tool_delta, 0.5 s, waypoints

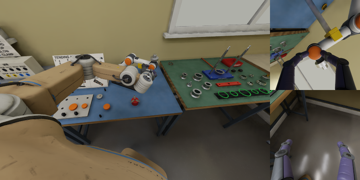R 673 489 39, 61 76 23, 38 -2 -93, 126, tips 0 -74 146, 0 74 147. L 103 344 514, 29 27 92, -76 -51 39, 31, tips 0 23 146, 0 -25 146. Base. Head 28 47. Camera 610, 0 73 68, 100 0 0

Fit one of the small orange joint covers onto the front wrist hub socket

R482447479512493489475t500516500i500481500 L501500498500500500507t500505500i500495500 B500500500 E500500
